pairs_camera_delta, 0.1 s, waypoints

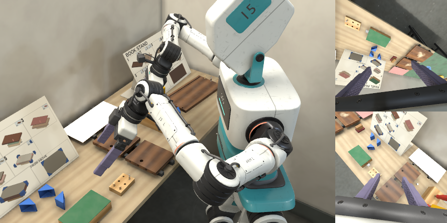R -120 -21 1444, -51 72 48, -7 -59 81, 70. L -196 126 1121, -57 69 45, 7 59 -80, 128. Base. Camera 1947, 0 -81 -59

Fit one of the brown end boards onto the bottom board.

R: position x=+0 y=+0 z=-1 rotation rx=+0.4 ry=+0.7 rz=+0.1 | L: position x=+0 y=+0 z=+0 rotation rx=+0.1 ry=-0.3 rz=+0.2 | base forward=-85 left=+9 turn_left=-12.0
